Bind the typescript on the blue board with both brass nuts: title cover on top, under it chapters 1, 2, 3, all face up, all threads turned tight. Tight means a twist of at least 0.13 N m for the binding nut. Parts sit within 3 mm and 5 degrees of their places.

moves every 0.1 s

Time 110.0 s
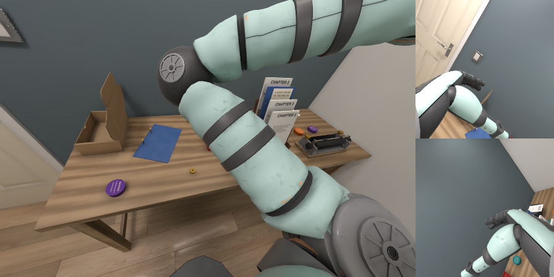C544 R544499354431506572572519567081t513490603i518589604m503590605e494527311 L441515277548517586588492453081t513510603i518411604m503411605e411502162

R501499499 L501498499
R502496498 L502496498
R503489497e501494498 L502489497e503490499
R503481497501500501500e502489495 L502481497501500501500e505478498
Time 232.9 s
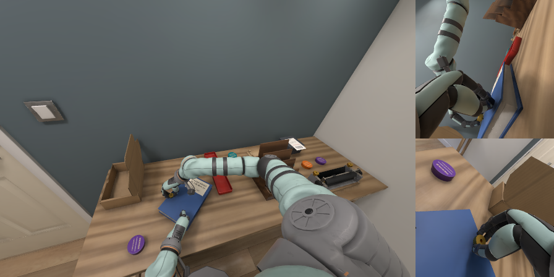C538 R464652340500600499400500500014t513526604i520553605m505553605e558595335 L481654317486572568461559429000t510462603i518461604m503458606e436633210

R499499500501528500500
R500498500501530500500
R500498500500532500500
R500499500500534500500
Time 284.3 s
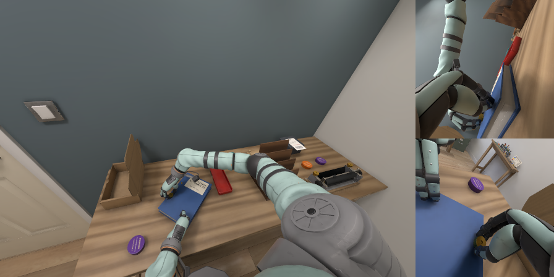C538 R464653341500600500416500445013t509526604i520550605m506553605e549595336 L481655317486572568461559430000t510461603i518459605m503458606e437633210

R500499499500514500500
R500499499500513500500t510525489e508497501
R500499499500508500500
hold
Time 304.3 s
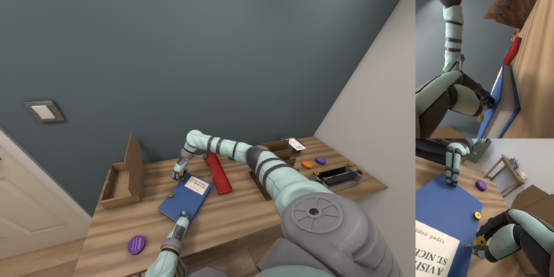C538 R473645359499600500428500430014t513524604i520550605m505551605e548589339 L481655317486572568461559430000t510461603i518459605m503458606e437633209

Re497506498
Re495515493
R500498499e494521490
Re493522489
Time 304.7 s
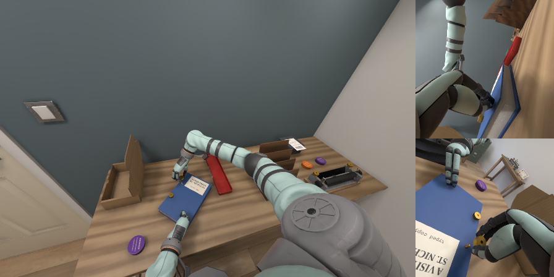C537 R473645359499600500428500430014t513524604i520550605m505551605e547594337 L481655317486572568461559430000t510461603i518459605m503458606e437633209

Re492519490
hold
R500499499500500499500
Rt503521493i498489496
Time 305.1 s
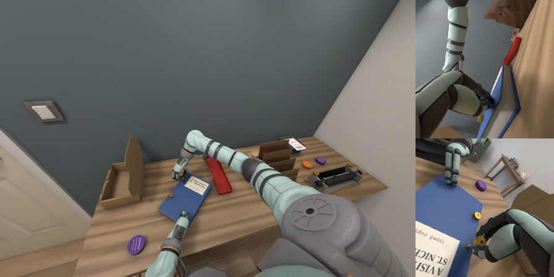C538 R473645359500600500428500430014t513524604i520550605m505551605e545599334 L481655317486572568461559430000t510461603i518459605m503458606e437633209

hold
hold
R500503499
R501508498
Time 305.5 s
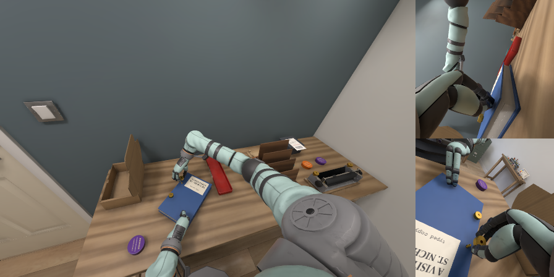C537 R473646359500600500428500430014t513524604i521550605m505551605e545599334 L481655317486572568461559430000t510461603i518459605m503458606e437633210

R501510498
R500510498
R500508498
R500506499
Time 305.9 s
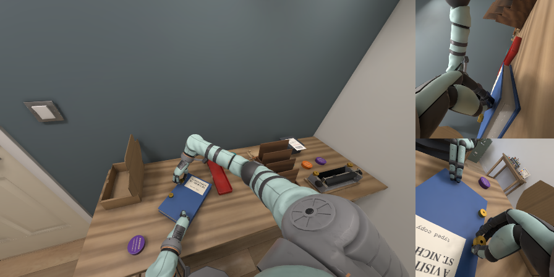C538 R473651358500600500428500430014t513524604i521550605m505551605e545601333 L481655317486572568461559430000t510461603i518459605m503458606e437633209

R500505499
R500503499
R500501499
hold
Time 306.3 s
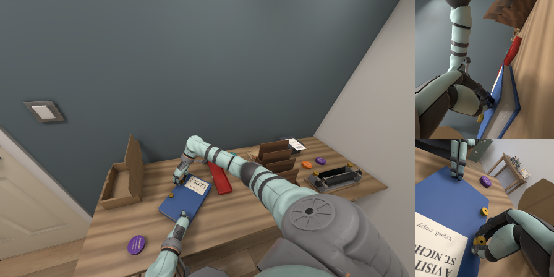C538 R473652358500600500428500430014t513524604i521550605m505551605e544602332 L481655317486572568461559430000t510461603i518459605m503458606e437633210

hold
hold
R500500500t502519493m500492497
R500501500500501500500
R500500499500506500500t502518494
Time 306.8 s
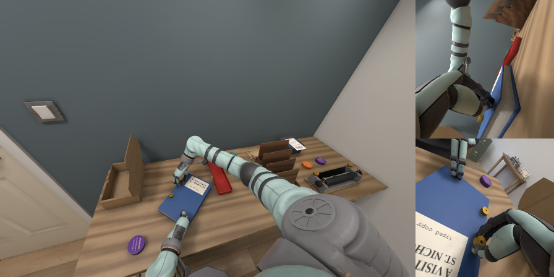C538 R473653358500600500428500431014t513525604i521550605m506552605e544602332 L481655317486572568461559430000t510461603i518459605m503458606e437633209

R501499499500513500500i497490496m499492497
R500499499500528500500t502517494
R500500499501541500500e531515486
R500500499501544500500
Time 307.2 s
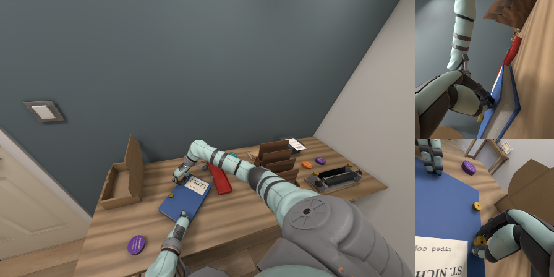C537 R473653358501600500407501464014t513524604i519550605m505552605e553606329 L481655317486572568461559430000t510461603i518459605m503458606e437633210

R500499500500541501500
R500499500500537501500
R499499500500534500500e509512486
R499499500501532500500
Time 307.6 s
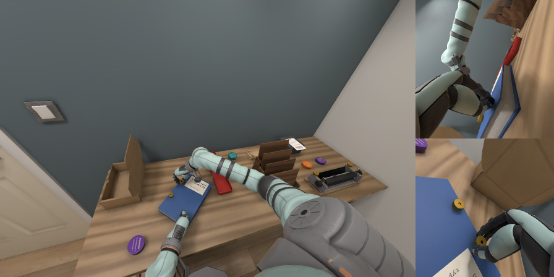C537 R473653359500600500402500520014t513524604i519550605m505552605e561611323 L481655317486572568461559430000t510461603i518459605m503458606e437633210

R500499500501532500500
R500499500500533500500
R500499500500535500500
R500499500500537500500e480522477
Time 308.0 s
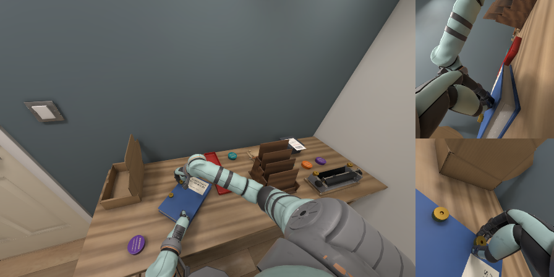C537 R473653359500600500424500565014t513524604i519550605m505551605e558617316 L481655317486572568461559430000t510461603i518459605m503458606e437633210

R500499500501539500500
R499499500501543500500t501517495i499491497m500493497
R499499501500547500500
R500499500500549499500e451510476
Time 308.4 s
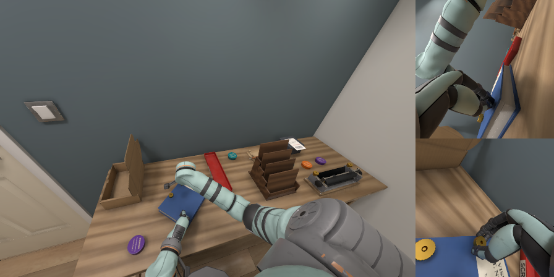C537 R473653359499600499478500598014t513523604i520549605m506551605e543627304 L481655318486572568461559430000t510461603i518459605m503458606e437633210

R500499499500549499500e455500490
R500499500501549499500e455494494
R500498501501550499500
R501498501500550499500e446485491
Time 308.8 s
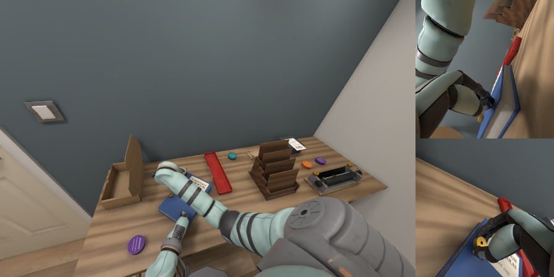C537 R473653360499600500551500586014t511523605i520549605m506551605e522625298 L481655318486572568461559430000t510461603i518459605m503458606e437633210

R500499500500549499500e454478502
R500498500500548499500e458474507
R501498500500543500500t505519494i499493498
R500498499500526500500
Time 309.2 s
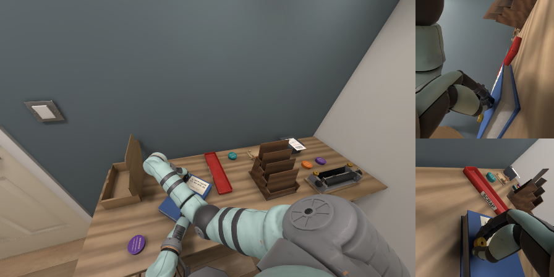C538 R474653360499600500595500532014t512523605i520548605m506552605e504615299 L481655317486572568461559430000t510461603i518458605m503458606e437633210

hold
R500498499500501500500t502514496i499494498
Rt502515495i498493497m499491496
Rt501512496i498494498m499493497
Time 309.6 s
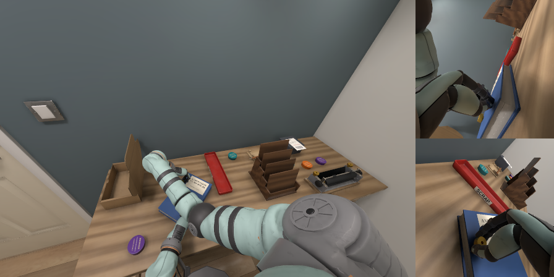C538 R473653359500600500597500525013t514525604i520549605m506552606e502613299 L481655317486572568461559430000t510461603i518458605m503458606e437633210

R500499499500499500500t500504499i499498499m500498499
R500499499500498500500t500499500i500501500m500501500
R500498498500494500500t500499500m501501500
R500497498500488500500t500498500i500501500m500502500e515509503
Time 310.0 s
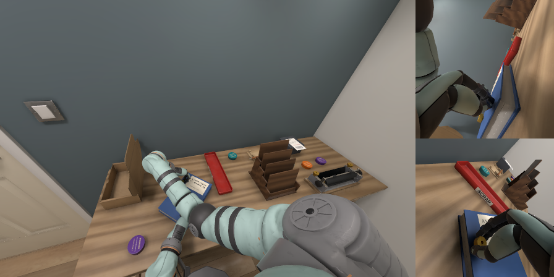C538 R473653359500600500596500529017t514523604i520551606m506554606e503614299 L481655317486572568461559430000t510461603i518458605m503458606e437633210

R500497500500473500500t500498500i500502500m500502500
R501498500500458500500t500494500i500506500m500506500
R501499499500451500500t499494500i500509499m500506499
R501500499499449500500t499497500i500507499m500504499e564507529
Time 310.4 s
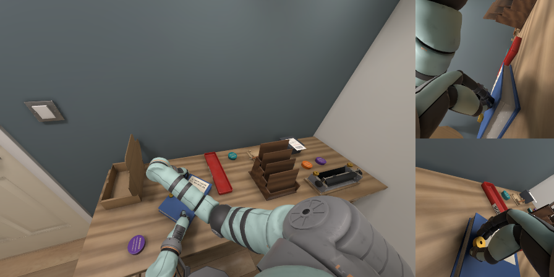C537 R473652359500600501566499575026t514519604i520556606m506559606e521622303 L481655317486572568461559430000t510461603i518458605m503458606e437633210

R501500499499449500500t499500500i500503500
R501500499499449500500m500499500
R500499500498449501500e557474538
R501499501498450501500
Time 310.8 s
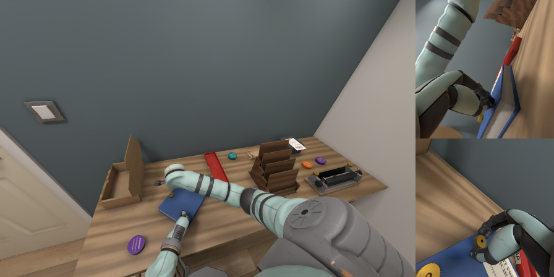C537 R473653359501600501494500600029t513519604i520560606m506560605e547617319 L481655317486572568461559430000t510461603i518458605m503458606e437633210

R501498501499451501500
R500497501499451501500
R500496501499454501500
R500496502499458501500
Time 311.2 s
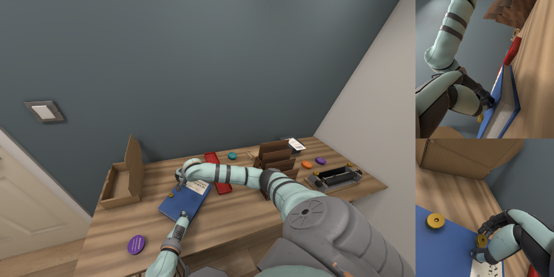C537 R473653358501600500429501571028t513519604i520559606m506559605e562603329 L481655317486572568461559430000t510461603i518459605m503458606e437633210

R499497502499462501500
R499496502500465502500
R499495503500467502500
R499496503500469501500
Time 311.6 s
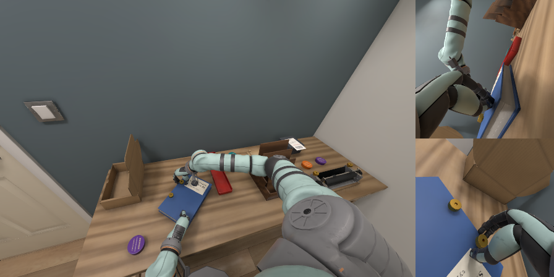C537 R473653358501600500403501524028t513519604i520559606m506559605e565593335 L481655317486572568461559430000t510461603i518459605m503458606e437633210

R499497502500468500500
R499497501499466500500
R499497500499460501500
R499497500500455501500
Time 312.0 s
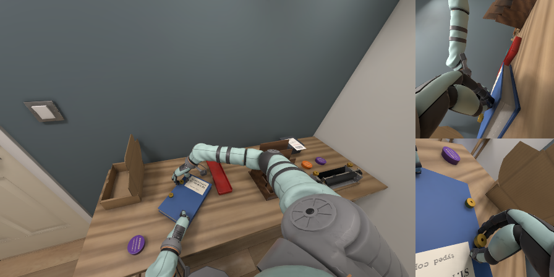C538 R473653359501600500404501471028t513519604i520559606m506559605e558591337 L481655317486572568461559430000t510461603i518459605m503458606e437633210

R499497499500451501500
R499497499500453500500
R499498499500470500500
hold
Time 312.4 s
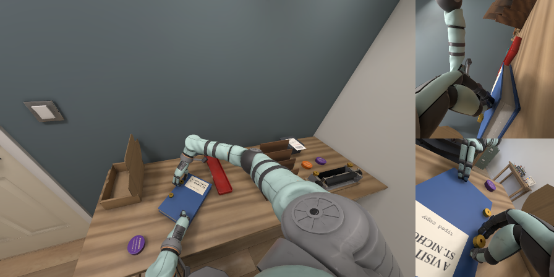C538 R473653359499600500438499421028t513519604i520559606m506559605e543591338 L481655317486572568461559430000t510461603i518459605m503458606e437633209

hold
R500498499
hold
Re497505497
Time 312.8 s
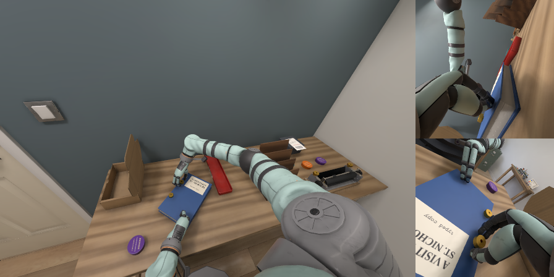C538 R473653359500600500439500421028t513519604i520559606m506559605e542591338 L481655317486572568461559430000t510461603i518459605m503458606e437633209

Re497510495
hold
hold
hold
Rt500503500i500495500m500497500
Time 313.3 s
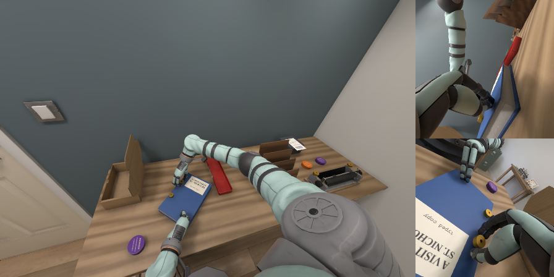C538 R473653359500600500439500421028t513519604i520559606m506559605e542594337 L481655317486572568461559430000t510461603i518459605m503458606e437633209

Rt500505500i500494500m500495500
Ri500494500
Rt500504500i500493500m500495500
Rt500504500i500493500m500495500
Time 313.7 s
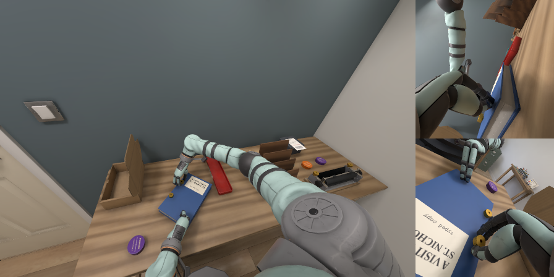C537 R473653359500600500439500421018t513523604i520554606m506555605e542594337 L481655317486572568461559430000t510461603i518459605m503458606e437633209

Rt500502500i500499499m500495500
Rt500503499i499496498m500499499
Rt501509497i498493497m499497498
Rt501512497i498492498m499496498
Rt501511497m499495498
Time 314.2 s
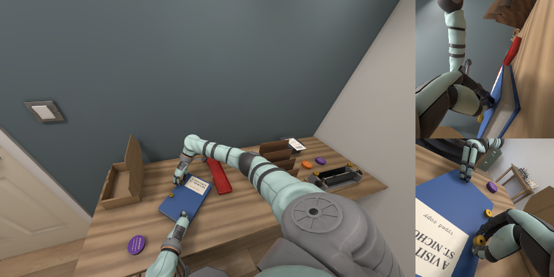C537 R473653359500600500439500421015t513525604i520552606m505553605e542594337 L481655317486572568461559430000t510461603i518459605m503458606e437633210

R500499500500505500500i499492498e503504498
R500499500500523500500
R500499500500540499500t501511497i498491497m500495498
R501499500500546500500
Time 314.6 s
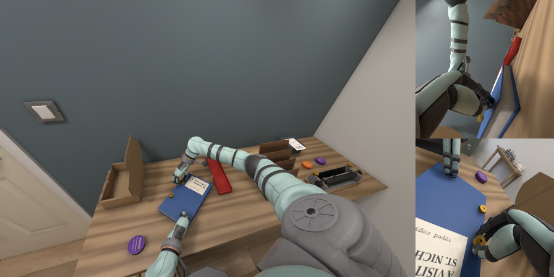C537 R473653359501600500417501444015t513525604i521552606m505552605e550596336 L481655317486572568461559430000t510461603i518459605m503458606e437633210

R501499499500544501500t501512496i498491497m500494498
R500499499500538501500t501514496i498490497
R500499500500533500500t502515495m500493497
R500499500500529500500
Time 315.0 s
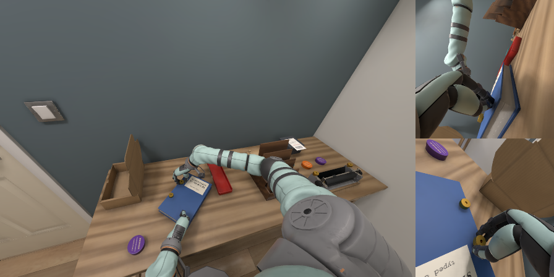C537 R473653359500600500400500499014t512525604i521552606m505552605e562596334 L481655317486572568461559430000t510461603i518459605m503458606e437633210

R500499500501526501500
R500499499501525500500t501513496i498491497m500495498
R500499499500526500500t501510497i498492497m500496498e502513491
R500499500500527500500
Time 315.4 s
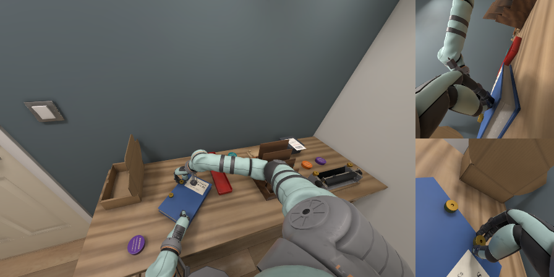C537 R473653359500600500407500538014t512525604i520551606m505552605e565599331 L481655317486572568461559430000t510461603i518459605m503458606e437633210

R500499500500528500500t502511497
R500499500500531500500t502511497i499493498m500496499
R500498499501533500500
R500498499501536500500t502512497i499492498
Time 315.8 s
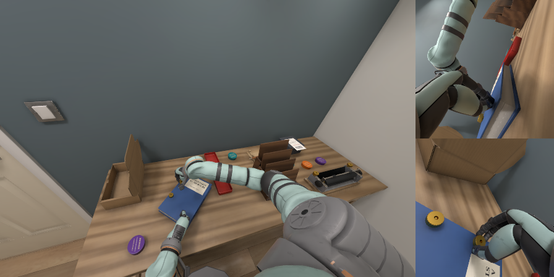C537 R473653359500600500434500575015t512524604i521552606m505552605e561607326 L481655317486572568461559430000t510461603i518459605m503458606e437633210

R500499500500538500500
R500499499500541500500t502513496i498491497m500495498
R499499499500544499500t502515495m500494497
R499498499500547499500t502516495i498491497
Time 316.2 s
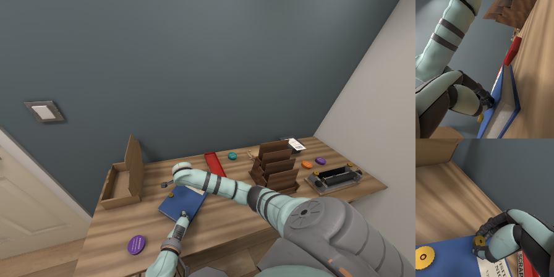C537 R473653359499600499489501599015t512524604i521551606m506552605e548618317 L481655317486572568461559430000t510461603i518459605m503458606e437633210

R499498499501549500500
R499498500501550500500t503517495m499495498
R499498500500550499500
R499498499500550499500e439488480
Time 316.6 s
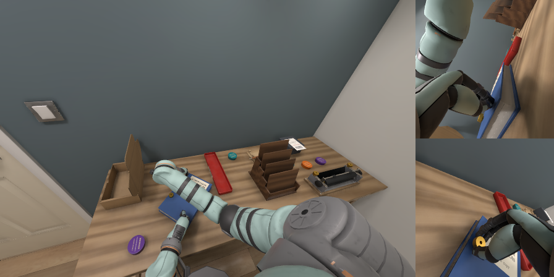C537 R473653360499600500560501580014t511523604i521549605m505551605e522623302 L481655318486572568461559430000t511461603i518458605m503458606e437633210

R499498498500545499500e451481493
R499498499500527499500
R499498499
Rt505514496i498493498m500495498
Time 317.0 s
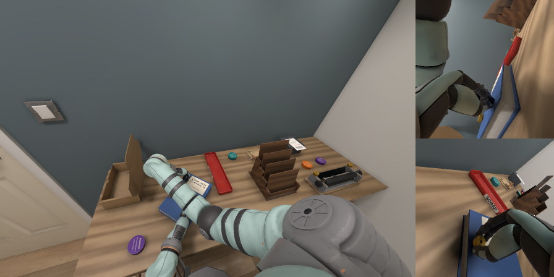C538 R474653359500600500588500548014t511525604i521550606m505552605e509618299 L481655317486572568461559430000t511461603i518458605m503458606e437633210

Rt505511497i498494498m500496498
Rt504511497i498493497
Rt503510497
Rt501505499i499496499m500498499
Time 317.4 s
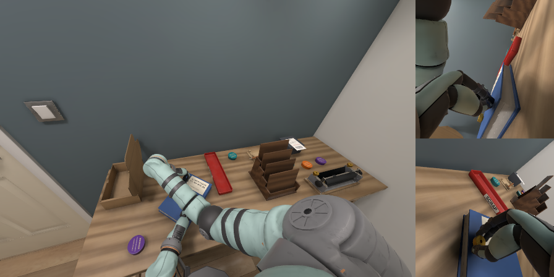C537 R473653359500600500588500548015t513525604i521551606m505553605e509618299 L481655317486572568461559430000t511461603i518458605m503458606e437633210

R500498500500499500500t499500500i500500501m500500501
R499498500500495500500t500499500i500501500m500501500e507502505
R499499499500491500500t500498500i500501500m500501500e511504505
R499499500500479500500t500498500i500502499m500502499
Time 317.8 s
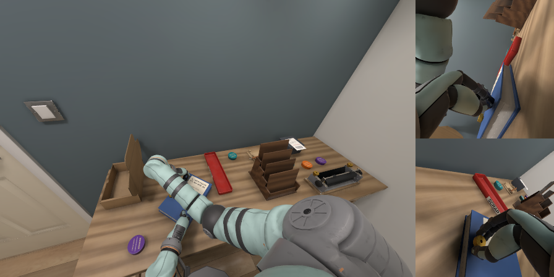C538 R473653359500600500584500554018t512523604i521553606m505555605e512619301 L481655317486572568461559430000t511461603i518458605m503458606e437633210

R499499501500463501500t500496500i500503500m500503500
R500499500500453501500t500495500i500508499m500506499
R501499499500450500500t500497500i499506500m500505500e562497533
R501500499499450500500m500502500
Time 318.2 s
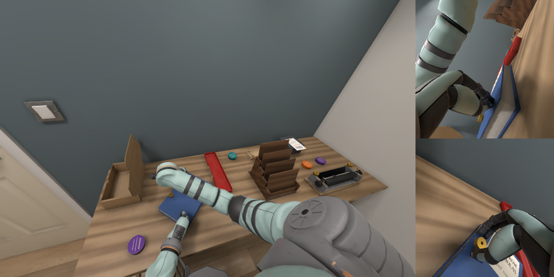C537 R472653359500600501526499597029t512519604i520560606m505561605e534622311 L481655317486572568461559430000t511461603i518458605m503458606e437633210

R501500499498450500500
R501499499499450500500e552470534
R501498500499450501500i500499500
R501498501499452501500
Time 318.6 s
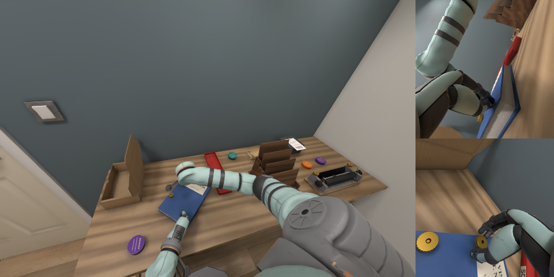C537 R473653359501600501461500592029t512519604i520560606m505560605e555610325 L481655317486572568461559430000t511461603i518458605m503458606e437633210

R500498501499454501500
R500497500499457501500
R500497501499461501500
R500497502499465501500
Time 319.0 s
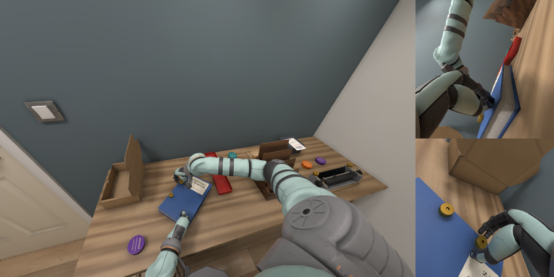C537 R473653358501600500410501544028t512519604i520560606m505560605e564598332 L481655317486572568461559430000t510461603i518458605m503458606e437633210

R499497502499469501500
R499497501499470501500
R499497501500470501500
R499497500500467500500
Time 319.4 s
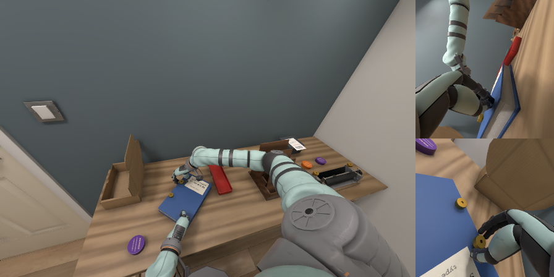C538 R473653359500600500400500499028t512519604i520560606m505560605e563591336 L481655317486572568461559430000t510461603i518458605m503458606e437633210

R500498500500464500500
R500498500500459500500
R499498499499453500500
R499498498499450500500
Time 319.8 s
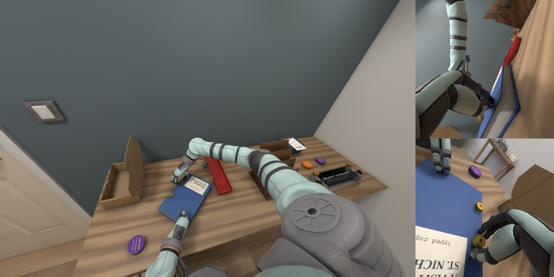C538 R473653359500600500421500439028t512519604i520559606m505560605e551592338 L481655317486572568461559430000t510461603i518458605m503458606e437633209

R499498499500450500500
R499498499500463500500
R499498499500484500500
hold
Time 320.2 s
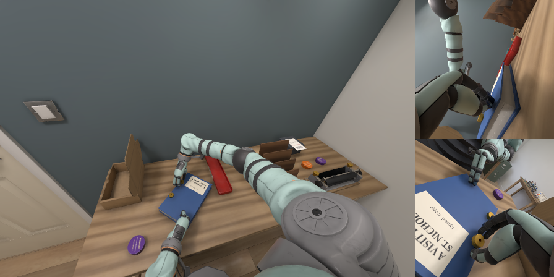C538 R473653359499600500453499411028t512519604i520559606m505560605e536591338 L481655317486572568461559430000t511461603i518458605m503458606e437633209

hold
Rt501504500i500495500m500497500
Rt501505500i500493500m500495500
Rt500505500i500493499
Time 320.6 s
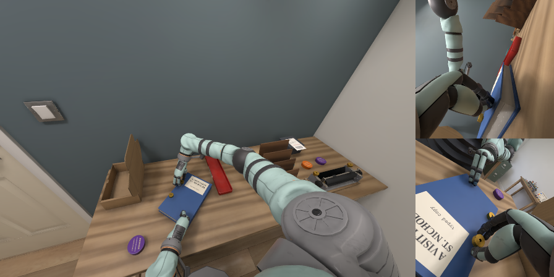C538 R473653359500600500453500412021t513522604i520555606m505557605e536591338 L481655317486572568461559430000t510461603i518458605m503458606e437633209

Rt500505500i500493499m500495500
Rt500502500i500498499m500495500
Rt500499500m500495500
Rm500495500
Rt500502500m501500500
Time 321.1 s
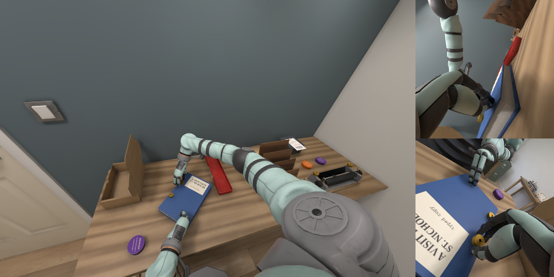C538 R473653359500600500453500412018t513522605i520554605m505551606e536591338 L481655317486572568461559430000t511461603i518458605m503458606e437633210

Rt501509498i499496499m500497498
Rt501515496i499493498m500495497
R501498499500504500500t501513496
R501498499500523500500i499493498
R500499499501541500500
